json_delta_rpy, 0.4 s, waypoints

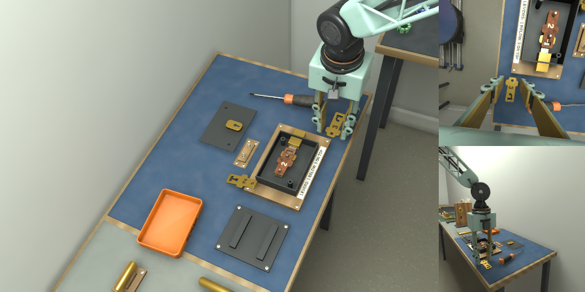R 855 -359 31, 0 0 -100, 100 -1 0, 49. Camera 683 346 990, 35 -46 -82, -88 -45 -13

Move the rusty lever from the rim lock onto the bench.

{"arm": {"position": {"x": 10.3, "y": 22.6, "z": 39.9}, "rotation": {"roll": 0.0, "pitch": 0.1, "yaw": 0.0}}}
